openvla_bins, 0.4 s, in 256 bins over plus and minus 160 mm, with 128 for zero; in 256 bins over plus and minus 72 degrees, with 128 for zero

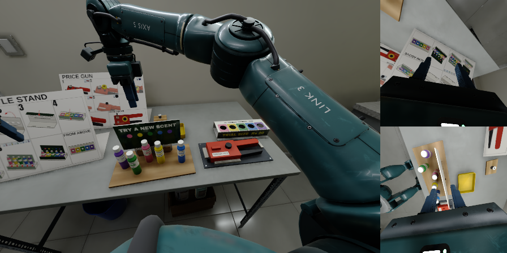R -183 -85 413, 0 78 62, -20 -61 77, 34. L -484 40 319, -20 57 80, -81 37 -46, 60. Base. Head -15 38. Camera 1319, 0 -78 -62

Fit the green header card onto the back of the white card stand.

144 176 166 128 129 128 52 128 128 128 128 128 128 138 128 128 128 128 128
